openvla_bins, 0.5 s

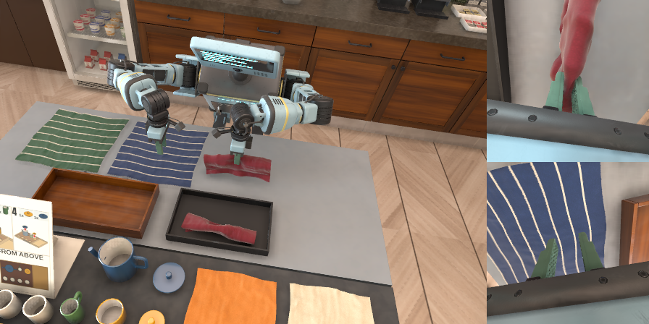R -302 -54 1245, -8 68 73, -11 72 -69, 33. L -22 -10 1260, -8 67 73, 14 -72 68, 13. Base. Camera 1010, 9 -68 -73

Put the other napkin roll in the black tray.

128 128 128 128 128 128 76 128 128 128 128 128 128 19 136 114 128
